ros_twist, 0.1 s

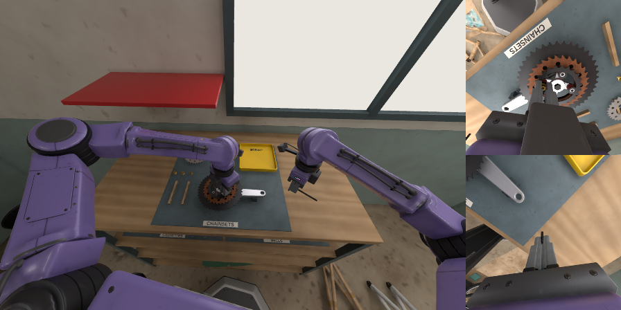R 470 -129 124, 0 0 -100, 89 -45 0, 4. L 426 114 88, 0 0 -100, 56 83 0, 9. Base. Head 13 46. Camera 129 18 599, 68 15 -72, 22 -98 0

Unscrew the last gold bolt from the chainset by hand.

right_twist: {linear: {x: 0.000, y: 0.000, z: 0.000}, angular: {x: 0.00, y: 0.00, z: 0.00}}
right_gripper: {position: 0.000}
left_twist: {linear: {x: 0.000, y: 0.000, z: 0.000}, angular: {x: 0.00, y: 0.00, z: 1.10}}
left_gripper: {position: 0.000}
cmd_vel: {linear: {x: 0.000, y: 0.000}, angular: {z: 0.00}}
head: {pan: 0.00, tilt: 0.00}
